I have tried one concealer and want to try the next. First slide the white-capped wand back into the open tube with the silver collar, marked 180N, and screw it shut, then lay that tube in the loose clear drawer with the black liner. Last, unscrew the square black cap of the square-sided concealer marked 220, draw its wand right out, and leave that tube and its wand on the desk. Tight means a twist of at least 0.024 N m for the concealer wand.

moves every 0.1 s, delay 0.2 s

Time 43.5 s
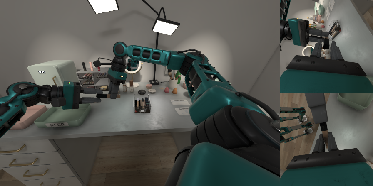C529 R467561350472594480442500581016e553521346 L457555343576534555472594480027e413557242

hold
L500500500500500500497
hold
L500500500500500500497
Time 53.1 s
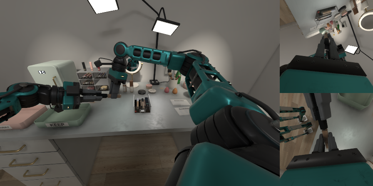C529 R467561350472594480441500581016e553521346 L457555343576534555459459582017e406538240

R503502502 L500499500479491485500
R506503504 L500499499492497495500
R509505507 L500500499
R512506509
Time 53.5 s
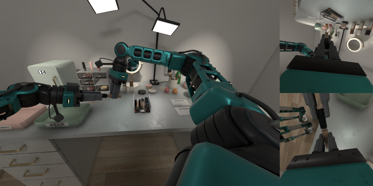C529 R468561351472594480442500581016e554521346 L457555343576534555442500581017e406535240

R516507511 L500500500
R518508513
R519508514
R519508513
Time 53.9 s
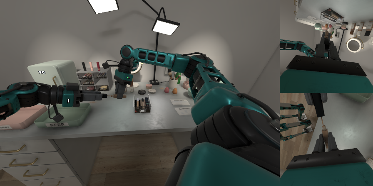C529 R475565356472594480442500581016e560524344 L457555343576534555442500581017e406535240

R517507512
R513506509
R507503505
hold
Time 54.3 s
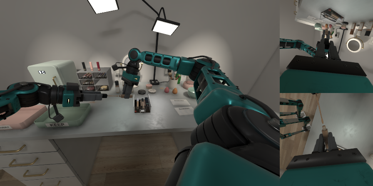C529 R482568361472594480442500581016e565527343 L457555343577534554442500581017e406535240

hold
hold
R504502508501505496500
R508504517503511491500
R503509525504516487500
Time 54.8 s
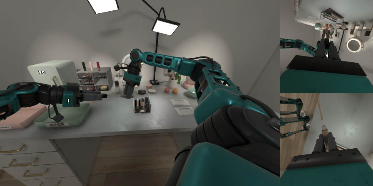C529 R483568362473594480442500582016e564527343 L457555343577534554442500581017e406535240

R495515530506520485500e472491508
R487525532507521484500e462491509
R483533531508520486500
R483540524506513491500
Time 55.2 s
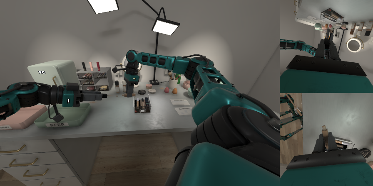C529 R483573374489599492466504594016e553524346 L457555343576534555442500581017e406535240

R486544516504506496500
R492540510
R496534505
R498525502
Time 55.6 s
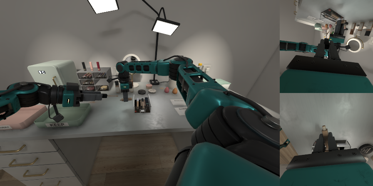C529 R477591383501600500483500598016e540528348 L457555343576534555442500581017e406535240

R499516500
R499508500
R500504500500501500510
hold
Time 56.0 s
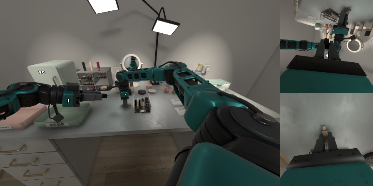C529 R476600384500600500482500598016e539531349 L457555343576534555442500581017e406535240

hold
hold
hold
hold
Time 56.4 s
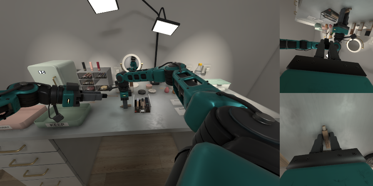C529 R476601384500600500483500599026e539531349 L457555343577534555442500581017e406535240

R500488499e500492500
R500475499
R501463497499498501500
R503456494498496502508
R504449490497494504500
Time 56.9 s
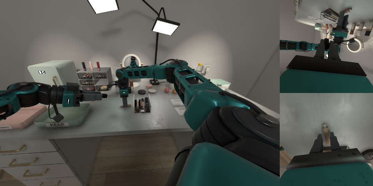C529 R476591383500600500482500598026e541527348 L457555343577534554442500581017e406535240

R504446484496491506500e517484496
R503446478495488508500e519485495
R502448472495486510500e519489495
R497454464495484512500
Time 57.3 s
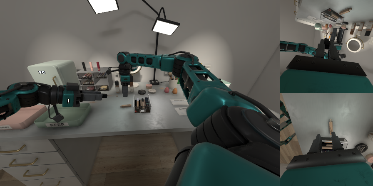C529 R478568376491599494469503595034e548521347 L457555343577534554442500581017e406535240

R491461458494482513500
R480476454495484511500
R471491454497489509500
R468504463498494505500
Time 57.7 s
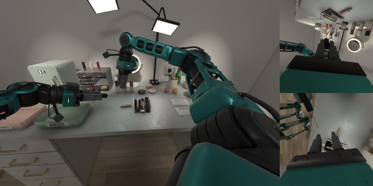C529 R473551359476596483446501584034e554519345 L457554343577534554442500581017e406535240

R471512474e484498503
R480516484e488498502
R489515491
R495509496500500501500
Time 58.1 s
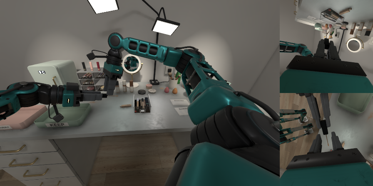C529 R462555347473594480442500581034e549519346 L457555343577534555442500581017e406535240

R497504499
R499501500
hold
hold
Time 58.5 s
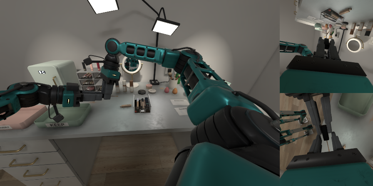C529 R460558345472594480442500581034e547519346 L457555343576534555442500581017e406535240

R500500500500500500495
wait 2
R500500500500500500495
hold
R500500500500500500495
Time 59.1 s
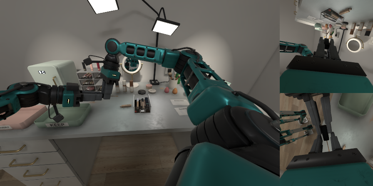C529 R460558345472594480442500581025e547519346 L457555343576534555442500581017e406535240

hold
R500500500500500500495
hold
R500500500500500500495
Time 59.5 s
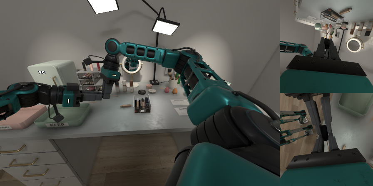C529 R460558345472594480442500581017e547519346 L457555343576534555442500581017e406535240

hold
R500500500500500500495
L500500500500500500513
hold
R500500500500500500504
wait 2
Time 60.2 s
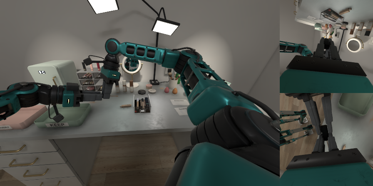C529 R460558345472594480442500581017e547519346 L457555343576534555442500581028e406535240

hold
R505502504
R514506510
R521513519501504497500
R526521529502510492500
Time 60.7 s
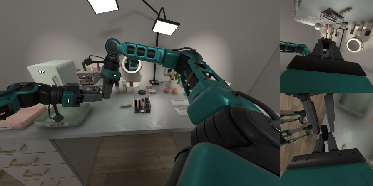C529 R462559346472594480441500581017e550520346 L457555343576534555442500581030e406535240

R522530536504516487500 L500500500
R512540539506522483500
R502547537508523483500e472501505
R496552531508520486500e470503504
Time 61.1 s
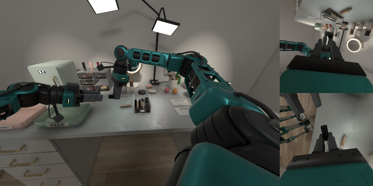C529 R471569360483598488458504591017e550523347 L457555343576534555442500581030e406535240

R494550523506513491500
R494545514503506496500
R495536506
R497525502
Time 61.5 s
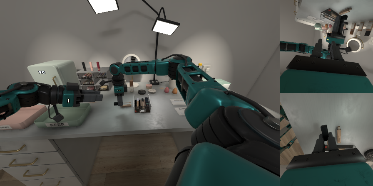C529 R470591372500600499482501598017e538527348 L457555343576534555442500581030e406535240

R499514501
R499507500
R500503500500500500510
hold
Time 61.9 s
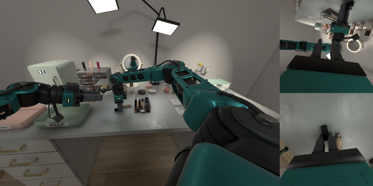C529 R469601373500600500483500599017e537530349 L457554343576534555442500581030e406535240

hold
hold
hold
hold
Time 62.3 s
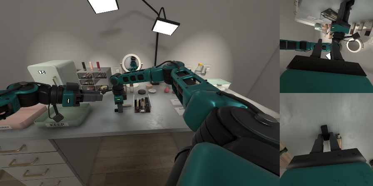C529 R469601373500600500483500599027e537530349 L457555343576534555442500581030e406535240

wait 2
R500488499
R502474499
R506462498e511484498
R512455496500500500533e516481497
R518456493
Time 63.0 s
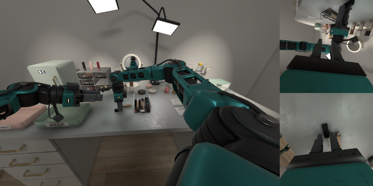C529 R470596373500600500483500599027e538528349 L457555343576534555442500581030e406535240

R523462491
R519470493
R512478496
R506489498
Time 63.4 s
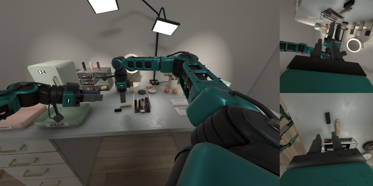C529 R478575370499600500483500599045e549521346 L457555343576534555442500581030e406535240

hold
hold
hold
hold
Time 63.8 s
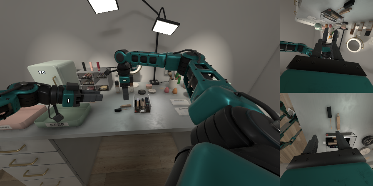C529 R481571369500600500483500599060e551520346 L457555343576534555442500581030e406535240

hold
hold
hold
hold
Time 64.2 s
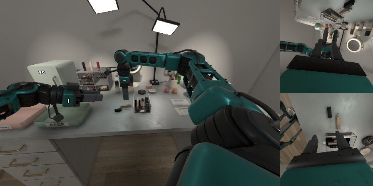C529 R481571369500600500483500599060e551520346 L457555343576534555442500581030e406535240

hold
hold
hold
hold
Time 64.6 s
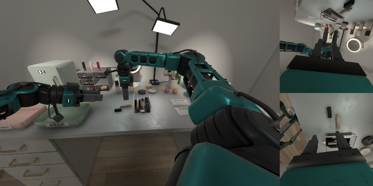C529 R481571369500600500483500599060e550520346 L457554343576534555442500581030e406535240

done
